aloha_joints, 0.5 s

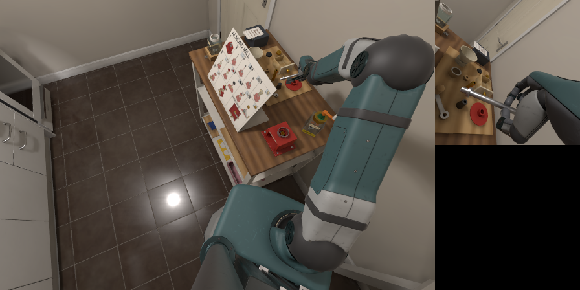R joints -9 44 98 -15 -11, 730 111 1078, 31 -7 -95, 91 30 27, 0, tips 18 35 106, 20 55 108, 7 45 63. Torso joints 797. Base. Head 24 66. Camera -5 197 1725, 37 16 -91, 40 -92 0
[-0.152, 0.761, 1.702, -0.257, -0.197, 0.00, 0.018, 0.035, 0.106, 0.020, 0.055, 0.108, 0.007, 0.045, 0.063, 0.797, 0.000, 0.000, 0.000, 0.414, 1.150]

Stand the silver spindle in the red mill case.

[-0.170, 0.614, 1.974, -0.480, -0.498, 0.00, 0.018, 0.039, 0.104, 0.020, 0.050, 0.105, 0.007, 0.044, 0.063, 0.797, 0.000, 0.000, 0.000, 0.414, 1.149]
